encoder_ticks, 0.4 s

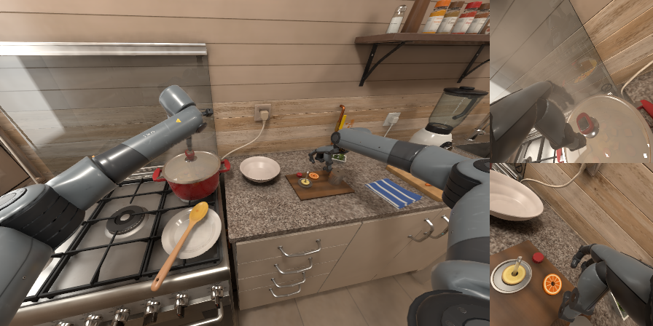R joints 67 83 -76 70 107 -42 -10, 660 -534 68, 0 0 -100, 99 12 0, 30, tips 18 15 108, 27 78 109, 6 44 75, -13 40 66. L joints 84 29 -58 68 43 -82 64, 761 45 226, 12 3 -99, -97 -19 -12, 62, tips 17 -7 124, 27 -86 125, 6 -86 125, -16 -86 121. Torso joints 647. Base. Head -15 34. Camera 136 -23 520, 80 -22 -56, -26 -97 0
2808,2995,1178,2848,3270,1566,1937,30,18,15,108,27,78,109,6,44,75,-13,40,66,3001,2377,1387,2822,2538,1111,2771,62,17,-7,124,27,-86,125,6,-86,125,-16,-86,121,647,0,0,2048,1877,2436

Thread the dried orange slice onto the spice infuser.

2779,2980,1171,2858,3254,1607,1953,30,18,14,108,26,77,109,6,44,75,-13,40,66,3001,2376,1386,2821,2538,1112,2770,62,17,-7,124,27,-86,125,6,-86,125,-16,-86,121,647,0,0,2048,1878,2436
